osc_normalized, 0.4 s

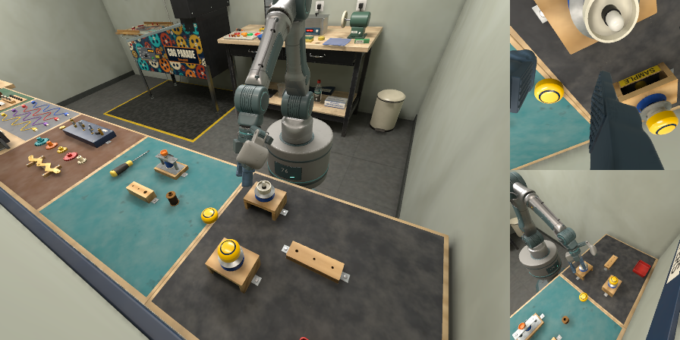R 550 14 138, 39 2 -92, 65 71 29, 54. Camera 966 310 651, -63 -39 -68, -45 89 -10

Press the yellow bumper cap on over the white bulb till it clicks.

[0.336, -0.340, -0.299, -0.248, -0.025, 0.360, -0.60]
